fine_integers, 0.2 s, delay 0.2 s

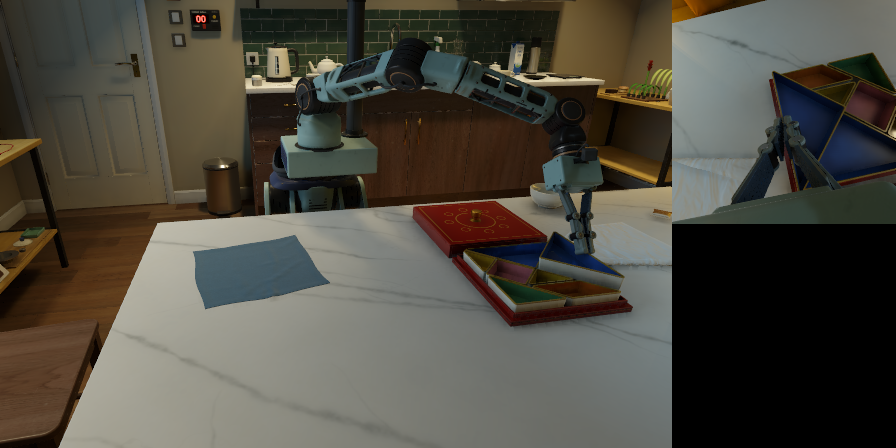R 652 441 73, 57 -7 -82, -1 -100 7, 2. Base. Camera 1358 -216 477, -90 18 -40, 20 98 0
65186,44141,7326,29268,183,9231,195,0,0,0

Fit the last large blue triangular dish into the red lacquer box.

65204,44138,5311,29256,198,9254,0,-6,4,-1
